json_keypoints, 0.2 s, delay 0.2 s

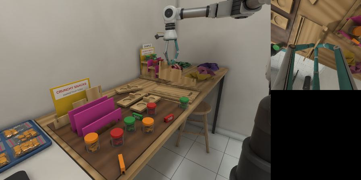R 513 -438 182, -3 1 -100, -3 -100 0, 1, tips 0 -11 198, 6 3 197, -2 3 198. Base. Camera 73 414 370, 62 -70 -36, -76 -65 -6
{"arm": {"points": [516.9, -438.8, 301.8, 513.3, -427.6, 181.9, 512.7, -448.8, 181.8], "thumb": [0.0, -10.7, 198.3], "index": [5.6, 3.3, 197.2], "middle": [-2.4, 2.9, 198.2]}, "base": [0.0, 0.0, 0.000]}

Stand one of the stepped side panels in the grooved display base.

{"arm": {"points": [509.6, -466.5, 279.1, 504.9, -452.2, 159.2, 506.5, -480.1, 159.1], "thumb": [0.0, 3.4, 193.5], "index": [-9.6, -5.3, 190.7], "middle": [14.4, -9.0, 189.0]}}
